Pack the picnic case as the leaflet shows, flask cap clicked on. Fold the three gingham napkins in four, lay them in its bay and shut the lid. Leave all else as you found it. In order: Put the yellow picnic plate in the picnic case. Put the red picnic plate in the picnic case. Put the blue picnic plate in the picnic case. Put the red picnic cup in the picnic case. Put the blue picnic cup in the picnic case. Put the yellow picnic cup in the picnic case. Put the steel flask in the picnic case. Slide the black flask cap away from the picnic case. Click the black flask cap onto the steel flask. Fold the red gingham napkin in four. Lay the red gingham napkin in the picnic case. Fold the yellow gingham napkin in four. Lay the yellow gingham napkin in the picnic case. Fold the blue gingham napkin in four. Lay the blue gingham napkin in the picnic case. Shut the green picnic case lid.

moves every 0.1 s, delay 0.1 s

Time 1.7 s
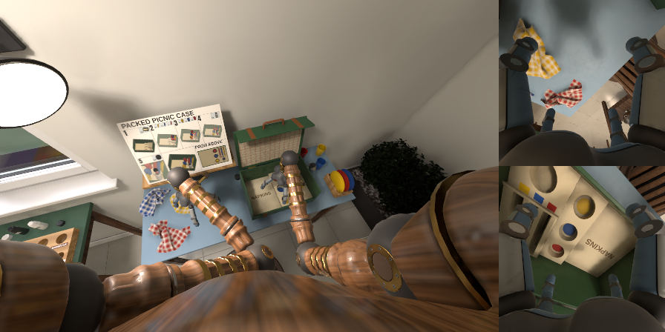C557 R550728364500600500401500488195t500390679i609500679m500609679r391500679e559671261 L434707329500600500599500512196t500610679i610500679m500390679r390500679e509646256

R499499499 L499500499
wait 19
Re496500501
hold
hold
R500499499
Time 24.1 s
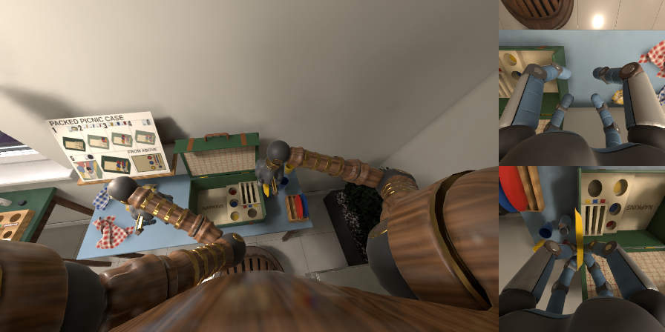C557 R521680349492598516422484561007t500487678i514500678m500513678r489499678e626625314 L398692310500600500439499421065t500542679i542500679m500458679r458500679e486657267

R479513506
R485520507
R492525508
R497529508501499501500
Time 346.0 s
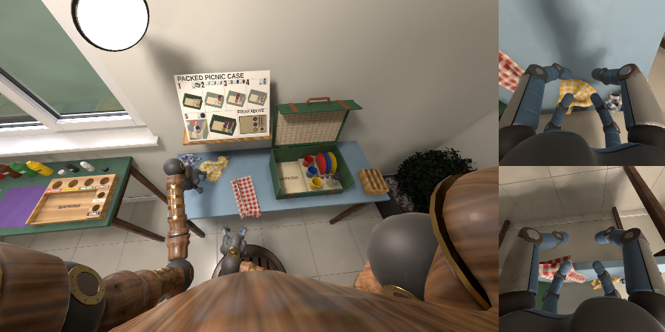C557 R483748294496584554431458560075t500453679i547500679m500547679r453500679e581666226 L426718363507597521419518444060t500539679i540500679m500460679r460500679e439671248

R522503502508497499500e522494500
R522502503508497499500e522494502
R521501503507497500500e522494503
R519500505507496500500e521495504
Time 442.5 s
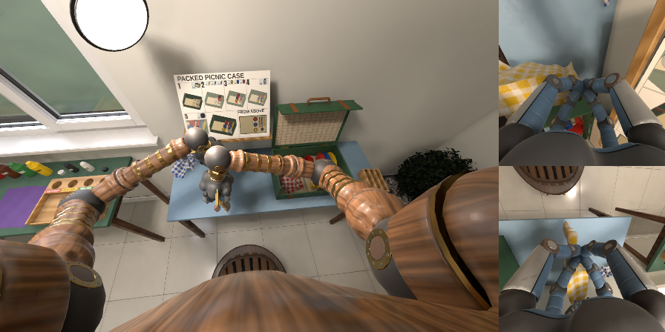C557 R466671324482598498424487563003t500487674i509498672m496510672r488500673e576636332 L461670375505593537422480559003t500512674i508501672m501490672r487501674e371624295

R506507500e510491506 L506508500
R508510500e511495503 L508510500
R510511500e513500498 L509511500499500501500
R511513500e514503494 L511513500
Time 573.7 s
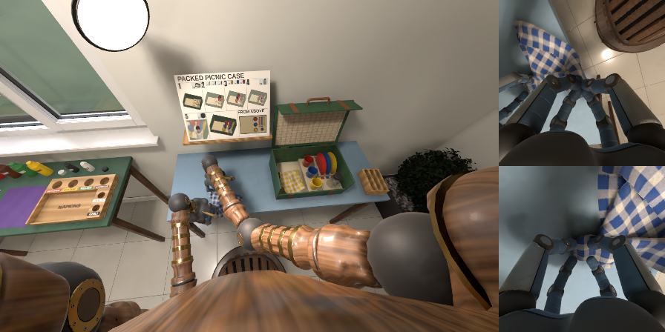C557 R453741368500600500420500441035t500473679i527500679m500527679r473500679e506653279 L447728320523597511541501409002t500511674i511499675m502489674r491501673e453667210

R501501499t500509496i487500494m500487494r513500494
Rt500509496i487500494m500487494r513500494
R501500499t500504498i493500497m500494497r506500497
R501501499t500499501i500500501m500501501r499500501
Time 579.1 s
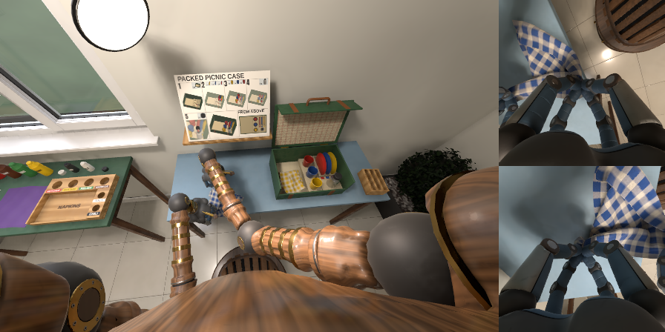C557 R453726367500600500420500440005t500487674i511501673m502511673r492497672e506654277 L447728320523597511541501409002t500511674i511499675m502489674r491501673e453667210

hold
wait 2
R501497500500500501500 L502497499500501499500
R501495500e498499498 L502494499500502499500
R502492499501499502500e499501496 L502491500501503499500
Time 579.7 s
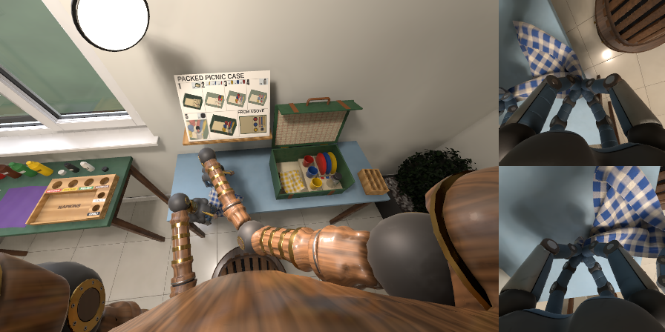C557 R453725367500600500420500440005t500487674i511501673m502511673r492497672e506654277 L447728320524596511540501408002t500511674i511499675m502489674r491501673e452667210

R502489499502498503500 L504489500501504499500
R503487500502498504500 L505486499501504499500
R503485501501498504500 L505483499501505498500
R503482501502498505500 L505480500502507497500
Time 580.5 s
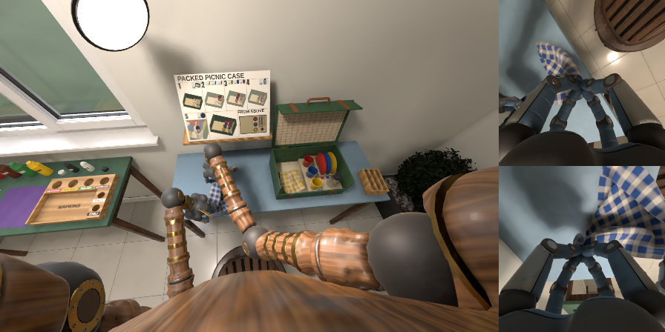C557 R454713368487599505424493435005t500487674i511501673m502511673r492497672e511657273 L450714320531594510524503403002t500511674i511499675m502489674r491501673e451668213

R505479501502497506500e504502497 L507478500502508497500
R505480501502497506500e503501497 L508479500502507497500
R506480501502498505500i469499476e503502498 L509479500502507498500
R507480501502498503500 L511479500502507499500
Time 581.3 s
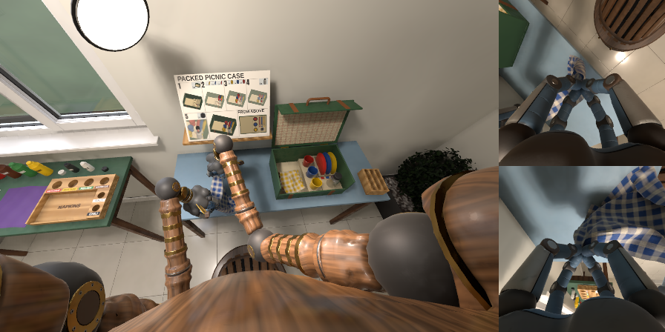C557 R458696370474596510431489429005t500487675i511501673m502511673r492497672e515660271 L457696321538592508503508400002t500511674i511499675m502489674r491501673e448670219

R505491500501499501500 L507491500501503499500e482501503
R505491500 L506490500501503499500e480501505
R505491500501499502500 L506490500501503500500e481501505
R505490500501499502500 L507491500501503500500e482500506
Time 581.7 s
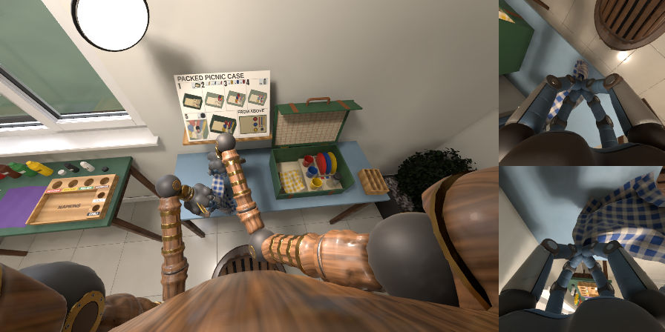C557 R460693371472595512431489428005t500487675i511501673m502511673r492498672e516660271 L460693321539592508499509400002t500511674i511499675m502489674r491501673e442670221

R506490500501499501500 L508490500501504500500e483500506
R506490500501499501500 L507490500501504500500e483500507
R505490500501499501500 L507490500501503499500e483500508
R505490500501499501500 L507490500501503499500e484500508
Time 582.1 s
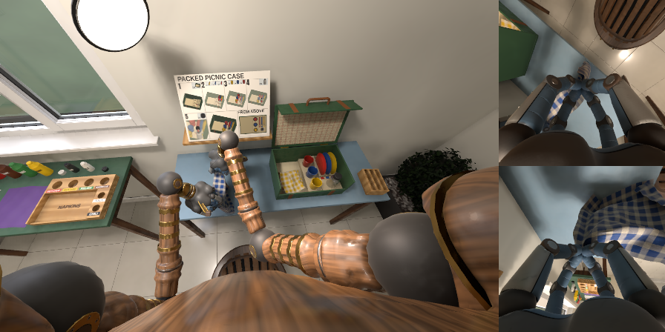C557 R461688371470594513433488427005t500487675i511501673m502511673r492498672e517660271 L463688321539592507493510401002t500511674i511499675m502489674r491501673e434670223

R505490500501498502500 L508490499501504500500e485500508
R506489500 L508489499501504500500e485499509
R507489500502499501500 L508489500502503500500e485499510
R506489500502499501500 L508489500502503499500e485499511
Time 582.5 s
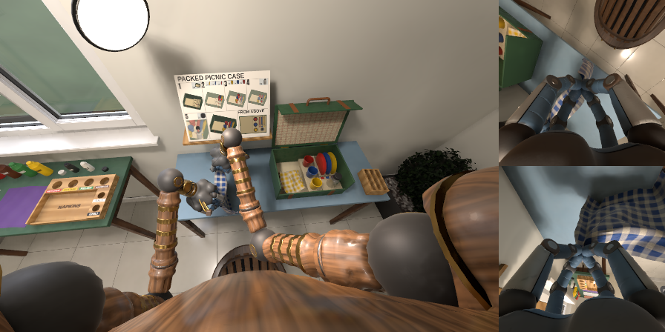C557 R463684371467594513435488425005t500487675i511501673m502511673r492498672e517660272 L466684321540591506488512401002t500511674i511499675m502489674r491501673e427670226

R506488500501499502500 L508489499501504499500e485499512
R507488501501499502500 L508488500501504500500e485498513
R507488501502499502500 L509488500502504500500e485497514
R507487500502498502500 L510488500502505499500e486497514
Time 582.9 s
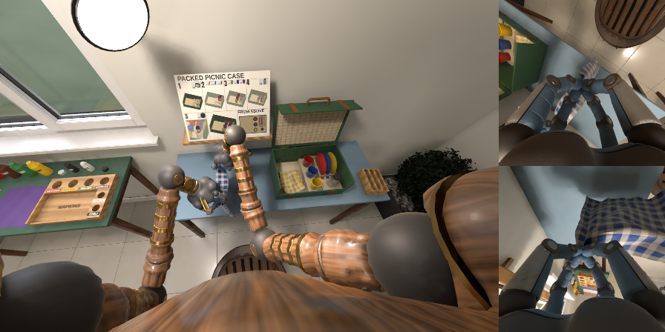C557 R466679372465592515436489424005t500487675i511501673m502511673r492498672e517661272 L469678322541591506483514402002t500511674i511499675m502489674r491501673e420669231

R507486500 L510487500502505499500e486497516
R507486500501499501500 L510485500502505500500e486497518
R506488500502499502500 L509487499501504500500e488497517
R506489500502499502500 L508490499501503499500e490497514
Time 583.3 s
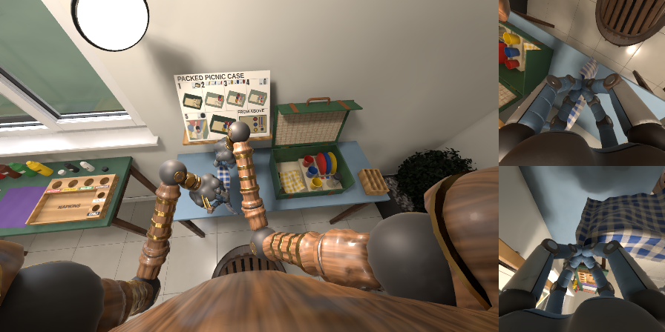C557 R468673372463591517438489422005t500487675i511501673m502511673r492498672e517660273 L473673322542591505475517405002t500511674i511499675m502489674r491501673e413668238

R505491500501499501500 L507492499501503499500e493497510
R504494500 L505494499501502500500e496498508
L503497499e498499504
R501498499
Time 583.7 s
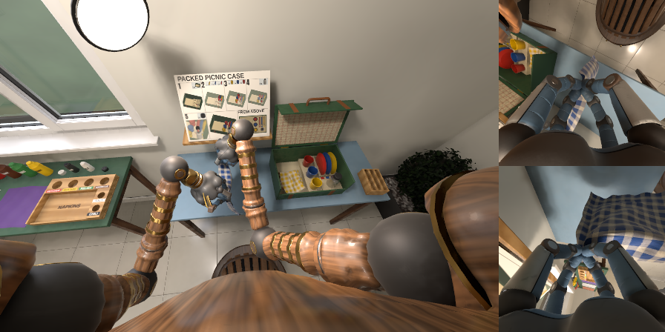C557 R470669373461590518439489421005t500487675i511501673m502511673r492498672e517660274 L475669322542591504472518406002t500511674i511499675m502489674r491501673e410666243

L501499499
hold
hold
hold
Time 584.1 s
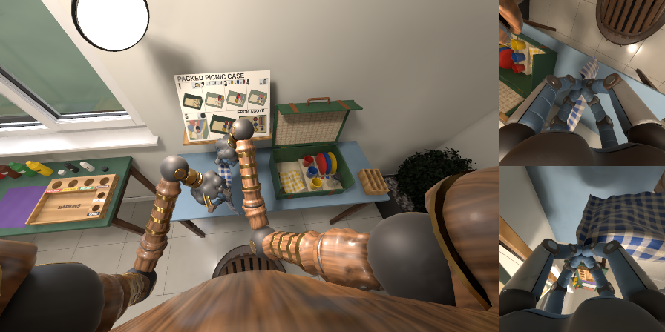C557 R470669373461590518439489422005t500487675i511501673m502511673r492498672e517660274 L475669322542591504472518406002t500511674i511499675m502489674r491501673e409666243

hold
hold
hold
hold
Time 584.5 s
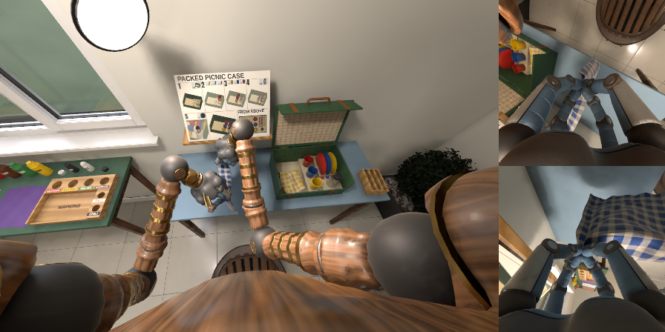C557 R470669373461590518439489422005t500487675i511501673m502511673r492498672e517660274 L475669322542590504472518406002t500511674i511499675m502489674r491501673e409666243

hold
hold
hold
hold
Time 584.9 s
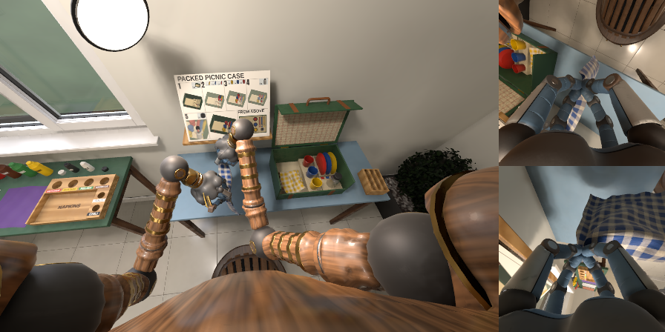C557 R470669373461590518439489421005t500487675i511501673m502511673r492498672e517660274 L475669322542590504472518406002t500511674i511499675m502489674r491501673e409666243

R502501499 L502502499
R503503499 L503504499
R504505500500499501500 L503505499
R505507500 L504507499
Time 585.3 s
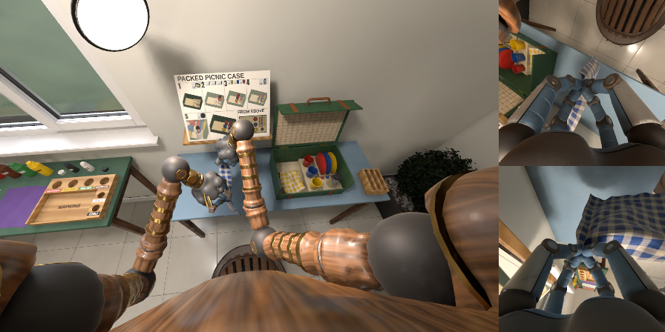C557 R470670373461590518439489421005t500487675i511501673m502511673r492498672e518660273 L476670322542591504471518406002t500511674i511499675m502489674r491501673e409666243

R506510500500500500500 L506509500
R506512500 L507511500
R508513500 L508513499
R510514500499500500500 L509514499
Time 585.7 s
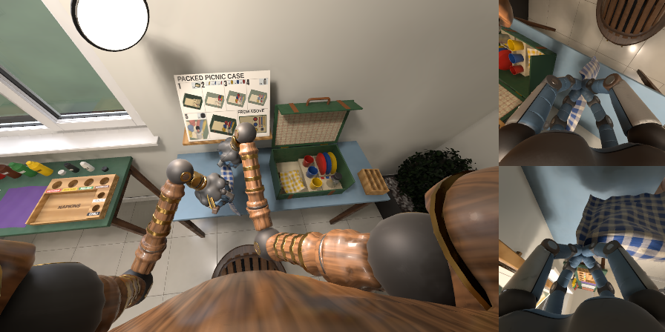C557 R472674373461590517440489421005t500487675i511501673m502511673r492498672e521662273 L478674322542591504471518406002t500511674i511499675m502489674r491501673e407666241

R511513501e505502499 L510514500
R512512501499500500500e504501499 L511512500
R513511500499499500500 L513511500
R515511501499500500500 L515511500
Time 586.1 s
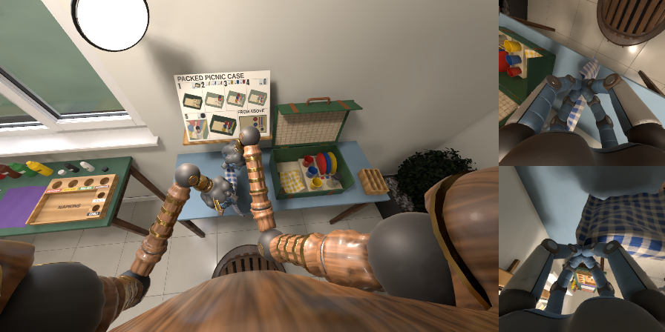C557 R477681374461591516440488421005t500487675i511501673m502511673r492498672e524663272 L482681323542591504471518406002t500511674i511499675m502489674r491501673e405665240

R516510501498500500500 L515509501
R516508501498499500500 L516508501e505502505
R516508501498499500500 L517508500
R517508501498500500500 L517508500
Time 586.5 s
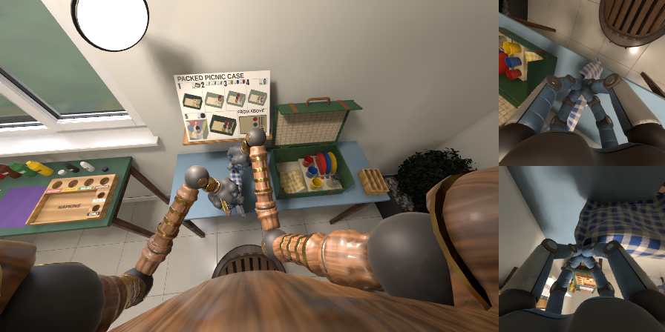C557 R483686375461591513440486421005t500487675i511501673m502511673r492498672e528664272 L489686323542591504471517406002t500511674i511499675m502489674r491501673e407666241

R517508501498500499500 L516508501
R517508501 L516509500
R517509501499500500500 L517508500
R517509501498500500500 L517508501
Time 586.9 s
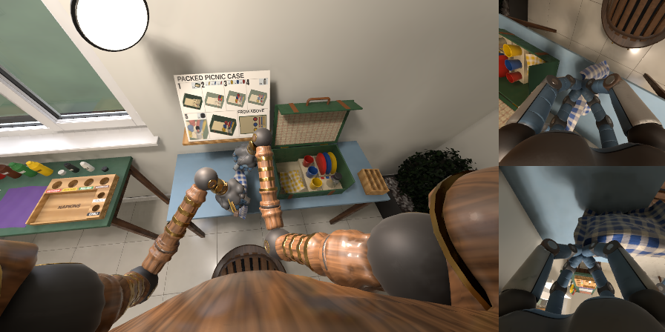C557 R490690375461592511440484421005t500487675i511501673m502511673r492498672e531665273 L496690324542591504471518406002t500511674i511499675m502489674r491501673e411667242

R516508501e499499503 L516509501
R515508501499499499500 L516509500
R515509501499499498500 L515509500e517504498
R516510501499500498500 L515509501
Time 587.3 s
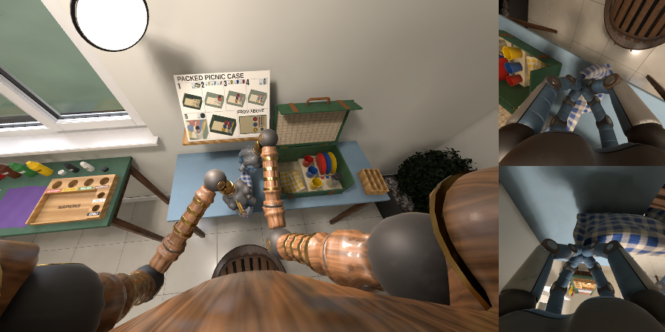C557 R496693376462592508441482421005t500487675i511501673m502511673r492498672e532665273 L502693324542591504471517406002t500511674i511499675m502489674r491501673e415668243

R515510500499500498500 L515510501
R515509501500500498500 L516510500
R515509501500500497500 L515510501
R515510500 L516510501
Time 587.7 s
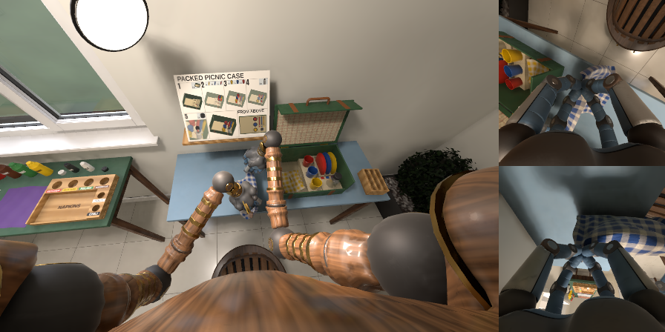C557 R504698377465593507440483421005t500487675i511501673m502511673r492498672e534666274 L509699325542591504471517406002t500511674i511499675m502489674r491501673e421669243

R515510500499500498500 L515510500
R515510501499500498500 L514510500e515502498
R514510501500500498500 L515510501
R515510500500500497500 L515509501
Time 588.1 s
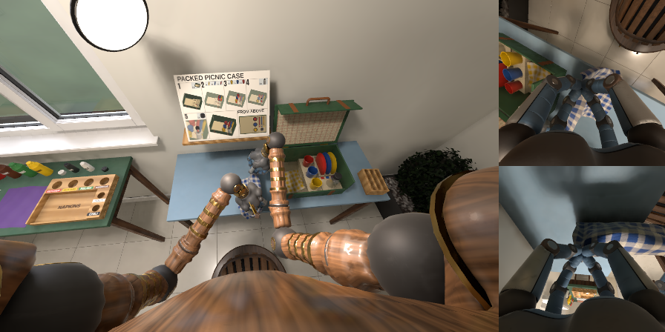C557 R510703377467594506440484421005t500487675i511501673m502511673r492498672e537667274 L515703326542591504471517406002t500511674i511499675m502489674r491501673e426670243

R515510500 L515510500
R515509501499500498500 L515509500
R513508501499500498500 L513509500
R511507500500501498500 L511507500
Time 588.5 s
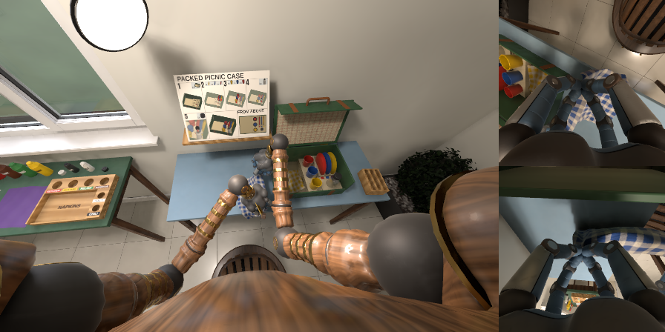C557 R517708378471596504440485422005t500487675i511501673m502511673r492498672e539667274 L522708327542591504471518406002t500511674i511499675m502489674r491501673e431671244

R510507499500500498500 L509506500
R508505500 L508505499
R505503500500500499500 L506504499
R503502500 L503502500
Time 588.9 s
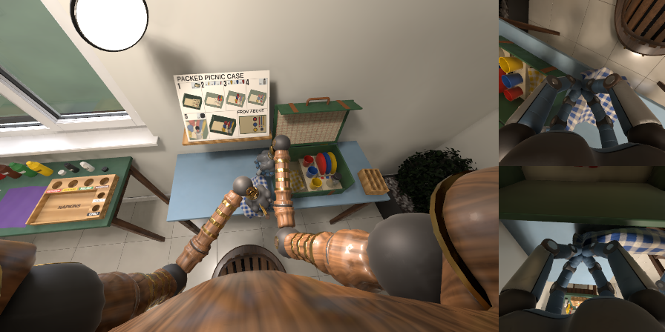C557 R521711379473596504440486422005t500487675i511501673m502511673r492498672e540667274 L526711327542591504471518406002t500511674i511499675m502489674r491501673e434671244

R502500499 L501500500
hold
R500499499
hold
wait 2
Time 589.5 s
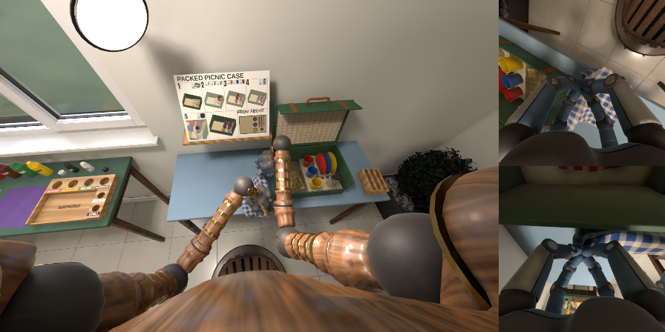C557 R522711379473596504439486422005t500487675i511501673m502511673r492498672e540667274 L527711327542591504471518406002t500511674i511499675m502489674r491501673e435671244

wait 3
R499499499e495499501 L499500498
Re495499501
hold
hold
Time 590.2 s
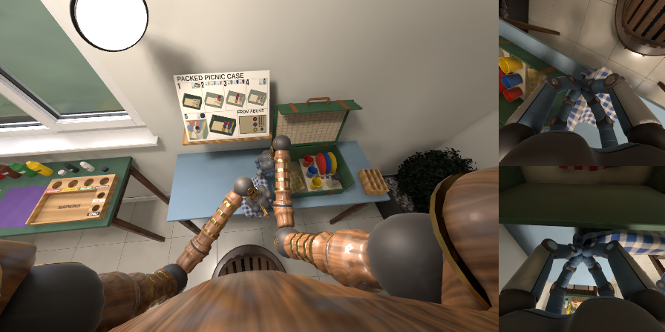C557 R522711379473596504439486422005t500487675i511501673m502511673r492498672e539667274 L527711327542591504471518406002t500511674i511499675m502489674r491501673e434671244

hold
R499501498500500499500 L499501499
R497502498500500498500 L498502499
R495504498500499497500 L496504499
R494505498500499497500 L495506498500500499500
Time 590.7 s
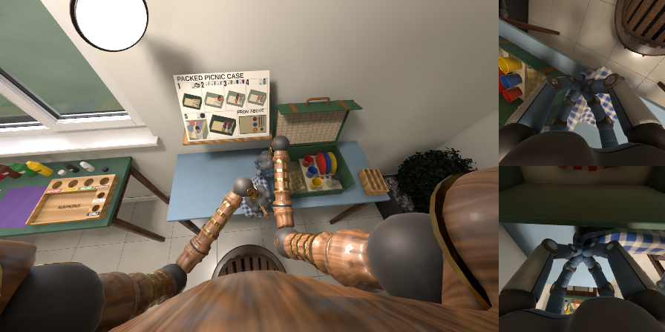C557 R521712379475597504439487422005t500487675i511501673m502511673r492498672e539667274 L526712327542591504471518406002t500511674i511499675m502489674r491501673e434671244

R493507498499499496500 L494507498
R492508497499499495500 L493508497
R490509497500498494500 L493510497
R489510497500498494500 L491511497
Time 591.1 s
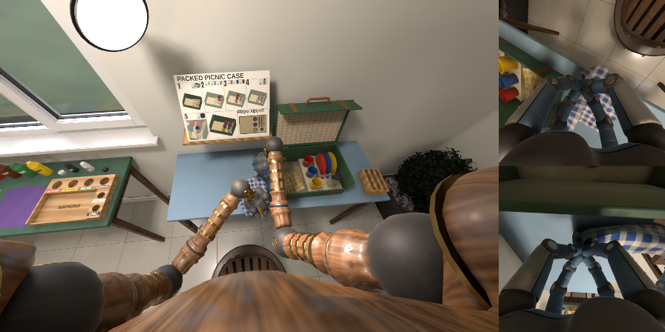C557 R518715378480598503440490421005t500487675i511501673m502511673r492498672e538667274 L524715326543590504472518406002t500511674i511499675m502489674r491501673e430671243

R487509497500498495500 L490510497500499500500
R486508497500498497500 L490508497499497501500
R486508496500499497500r528502478 L490508497498497502500
R485508497500499497500 L490508498498497503500
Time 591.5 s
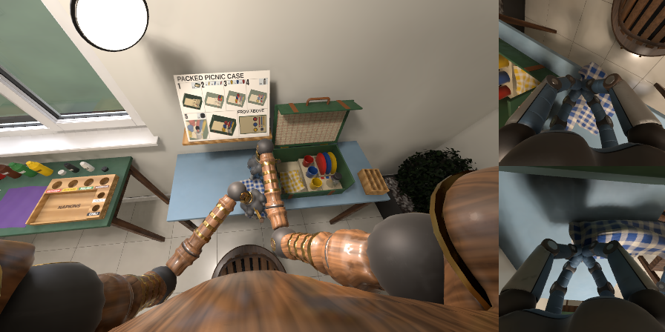C557 R513721377488599502442494419005t500487675i511501673m502511673r492498672e537666274 L519720325542591504474516405002t500511674i511499675m502489674r491501673e425670242

R486508497500499498500 L490508498498497503500
R486507497500499498500 L490508497499497503500
R486508497500498498500e489497501 L490508497498496504500
R486508496 L490508497498495505500
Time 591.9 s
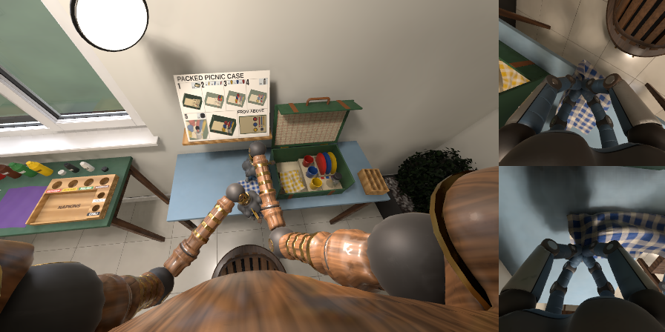C557 R507724376492600501442496418005t500487675i511501673m502511673r492498672e534666274 L515724325538592504477513404002t500511674i511499675m502489674r491501673e423670241

R487509496500499499500 L491509497498494505500
R488509496499499499500 L491510497497493505500e499500502
R489508497 L492508497497494505500
R490507498500499500500 L493507498498495504500
